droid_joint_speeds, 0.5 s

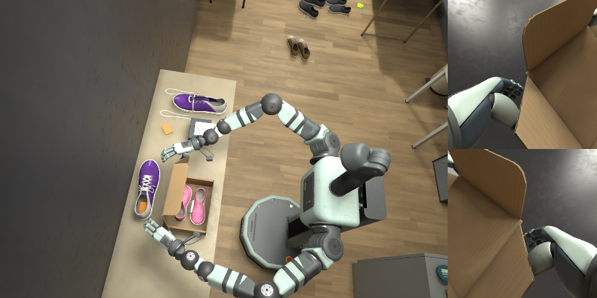R joints 115 23 35 78 -17 14 -41, 718 -71 1130, 49 45 -74, 74 23 63, 69, tips 13 -1 105, 18 80 105, 3 81 105, -11 81 102. L joints 107 45 51 74 -12 -5 -59, 719 213 1135, 50 -45 -74, -73 23 -64, 70, tips 12 2 104, 18 -81 105, 3 -81 105, -11 -81 102. Torso joints 804. Base. Camera 539 381 2364, -3 -40 -91, -99 -13 9

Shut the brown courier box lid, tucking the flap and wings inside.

[-0.12, 0.05, 0.09, -0.19, -0.09, -0.46, 0.26, 0.13, -0.002, -0.001, 0.000, 0.000, 0.000, 0.000, 0.000, 0.000, 0.000, 0.000, 0.000, 0.000, -0.11, -0.05, 0.10, -0.24, 0.02, -0.46, 0.33, 0.12, 0.000, 0.000, 0.000, 0.000, 0.000, 0.000, 0.000, 0.000, 0.000, 0.000, 0.000, 0.000, 0.000, 0.000, 0.000, 0.000]
